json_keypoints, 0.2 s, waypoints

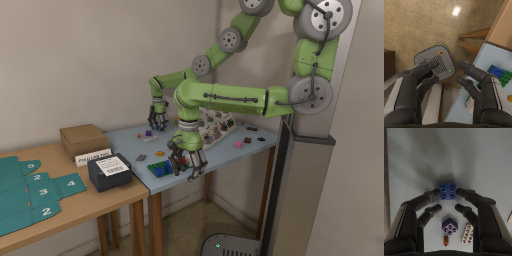R 553 -360 23, -1 0 -100, -94 35 1, 29, tips 18 -22 147, 18 23 147, -18 22 147, -18 -22 147. L 253 196 87, 0 0 -100, 91 -41 0, 36, tips 19 26 147, 18 -26 146, -18 -26 146, -18 26 147. Base. Camera 119 820 467, 18 -92 -34, -98 -21 3
{"right": {"points": [553.6, -359.6, 142.6, 575.7, -368.6, 22.4, 529.8, -351.2, 22.7], "thumb": [18.4, -22.0, 147.0], "index": [18.4, 23.0, 146.9], "middle": [-18.4, 21.8, 146.6], "ring": [-18.4, -21.6, 146.5]}, "left": {"points": [253.3, 195.8, 207.5, 278.9, 184.4, 87.5, 228.0, 207.3, 87.4], "thumb": [18.5, 26.2, 146.8], "index": [18.4, -25.6, 146.2], "middle": [-18.4, -26.1, 146.3], "ring": [-18.4, 25.9, 146.7]}, "base": [0.0, 0.0, 0.000]}

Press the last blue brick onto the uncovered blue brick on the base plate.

{"right": {"points": [553.7, -359.7, 142.1, 575.5, -368.5, 22.0, 530.1, -351.4, 22.3], "thumb": [18.4, -22.1, 146.1], "index": [18.4, 23.1, 145.9], "middle": [-18.4, 16.8, 146.6], "ring": [-18.4, -16.6, 146.5]}, "left": {"points": [253.3, 195.8, 207.5, 279.2, 184.2, 87.5, 228.1, 207.3, 87.4], "thumb": [18.5, 26.0, 146.8], "index": [18.4, -25.8, 146.1], "middle": [-18.4, -26.4, 147.1], "ring": [-18.4, 25.8, 146.8]}, "base": [0.0, 0.1, 0.000]}
